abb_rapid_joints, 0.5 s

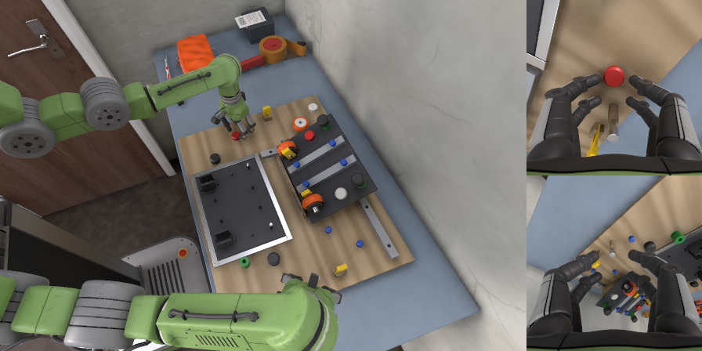R joints 25 -10 84 35 64 -129 -112, 537 -325 176, 21 23 -95, -74 67 0, 40, tips 18 -28 146, 18 28 146, -18 28 146, -18 -28 147. L joints 7 0 71 17 34 -107 -34, 554 253 41, 0 0 -100, -48 88 0, 39, tips 18 28 146, 18 -27 146, -18 -27 146, -18 27 146. Torso joints 724. Base. Camera 464 -399 856, 11 48 -87, 93 -35 -8
T_ROB_R: MoveAbsJ [24.6,-10.1,84.0,35.1,63.7,-128.7,-111.7], vmax, fine, tool0;
T_ROB_R: g_MoveTo 39.7;
T_ROB_R: Set_thumb [18.4,-28.0,146.4];
T_ROB_R: Set_index [18.4,27.7,146.2];
T_ROB_R: Set_middle [-18.4,27.7,146.2];
T_ROB_R: Set_ring [-18.4,-27.8,146.6];
T_ROB_L: MoveAbsJ [6.7,0.2,70.6,17.2,33.9,-106.7,-34.3], vmax, fine, tool0;
T_ROB_L: g_MoveTo 39.0;
T_ROB_L: Set_thumb [18.4,27.9,146.3];
T_ROB_L: Set_index [18.4,-27.2,146.1];
T_ROB_L: Set_middle [-18.4,-27.2,146.1];
T_ROB_L: Set_ring [-18.4,26.7,145.9];
Set_torso [723.5];
Set_base [0.0,0.0,0.0];

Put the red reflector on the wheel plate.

T_ROB_R: MoveAbsJ [24.6,-10.1,84.0,35.1,63.6,-128.7,-111.7], vmax, fine, tool0;
T_ROB_R: g_MoveTo 40.0;
T_ROB_R: Set_thumb [18.4,-28.2,146.4];
T_ROB_R: Set_index [18.4,27.9,146.3];
T_ROB_R: Set_middle [-18.4,27.9,146.3];
T_ROB_R: Set_ring [-18.4,-27.8,146.3];
T_ROB_L: MoveAbsJ [6.7,0.4,69.2,17.5,33.2,-105.2,-35.0], vmax, fine, tool0;
T_ROB_L: g_MoveTo 35.9;
T_ROB_L: Set_thumb [18.4,26.6,146.6];
T_ROB_L: Set_index [18.4,-25.0,147.1];
T_ROB_L: Set_middle [-18.4,-22.4,146.7];
T_ROB_L: Set_ring [-18.4,22.1,146.5];
